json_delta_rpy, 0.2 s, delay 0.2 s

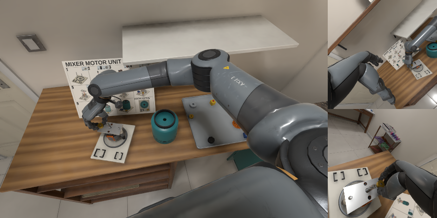R 528 127 1025, 0 0 -100, -19 98 0, 14, tips 15 31 123, 25 64 124, 6 60 123, -13 41 60. L 390 327 1487, 0 1 -100, -94 35 0, 96, tips 17 13 122, 29 -106 123, 6 -107 125, -18 -107 121. Base. Head -20 54. Camera 120 -26 1589, 56 -20 -80, -34 -94 0

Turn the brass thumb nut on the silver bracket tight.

{"right": {"rotation": {"roll": 0.0, "pitch": -0.1, "yaw": -0.2}, "grip": 0.00, "ring": {"ring_x": -0.1, "ring_y": 0.9, "ring_z": -1.1}}}
